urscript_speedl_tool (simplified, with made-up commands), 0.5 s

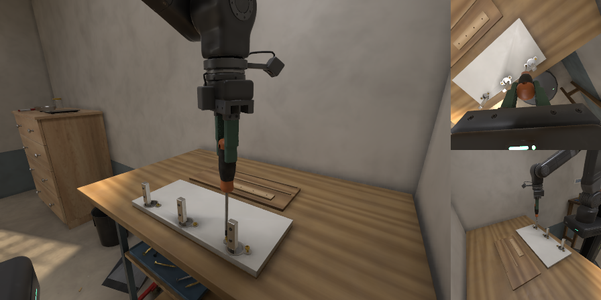R 0 108 354, 0 100 0, 36 0 -93, 31. Base. Camera 1120, 0 28 96, 100 1 0

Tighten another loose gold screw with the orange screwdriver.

speedl(in_tool([-0.001, -0.004, 0.001, -0.01, -0.01, -2.25]), a=5)
rq_move(203)
set_base([0.000, 0.000, 0.000])
